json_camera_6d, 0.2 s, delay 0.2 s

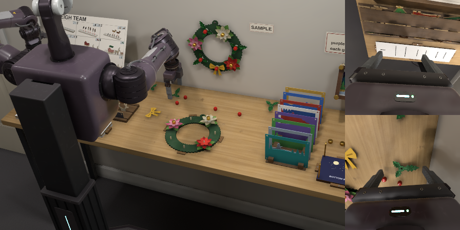R 12 -120 2160, 11 79 61, 38 -60 71, 110. L -581 -189 2068, 11 79 60, 91 16 -38, 110. Base. Camera 1242, -11 -79 -60
{"right": {"position": [0.012, -0.120, 2.160], "rotation": [-0.917, -0.156, 0.368, 0.385, -0.595, 0.706], "gripper": 0.110}, "left": {"position": [-0.581, -0.189, 2.068], "rotation": [0.392, -0.590, 0.706, 0.913, 0.157, -0.376], "gripper": 0.110}, "base": [0.000, 0.000, 0.000]}

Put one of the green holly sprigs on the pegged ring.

{"right": {"position": [0.015, -0.107, 2.169], "rotation": [-0.920, -0.150, 0.363, 0.377, -0.595, 0.710], "gripper": 0.110}, "left": {"position": [-0.581, -0.189, 2.068], "rotation": [0.392, -0.591, 0.705, 0.913, 0.158, -0.375], "gripper": 0.110}, "base": [0.000, 0.000, -0.001]}
